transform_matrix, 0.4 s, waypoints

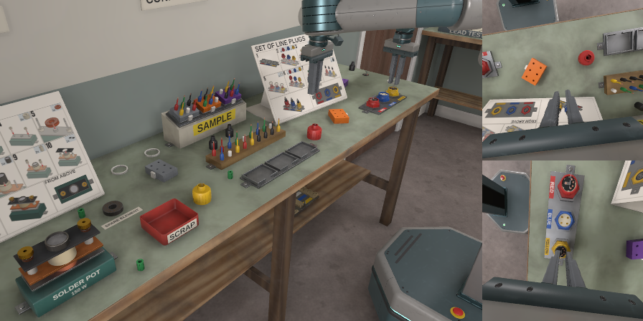R 486 -214 72, 0 0 -100, 100 -3 0, 16. L 590 237 127, 0 0 -100, 0 100 0, 16. Base. Camera -172 1404 651, 60 -62 -52, -72 -70 0
right matrix: 0.032 0.999 0.001 0.486 0.999 -0.032 0.002 -0.214 0.002 0.001 -1.000 0.072; gripper: 0.016
left matrix: -1.000 0.002 0.004 0.590 0.002 1.000 0.000 0.237 -0.004 0.000 -1.000 0.127; gripper: 0.016
base: 0.000 0.000 0.000

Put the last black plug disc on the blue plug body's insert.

right matrix: 0.579 0.816 0.001 0.546 0.816 -0.579 0.001 -0.263 0.002 0.000 -1.000 0.081; gripper: 0.033
left matrix: -1.000 0.002 0.004 0.590 0.002 1.000 0.001 0.237 -0.004 0.001 -1.000 0.127
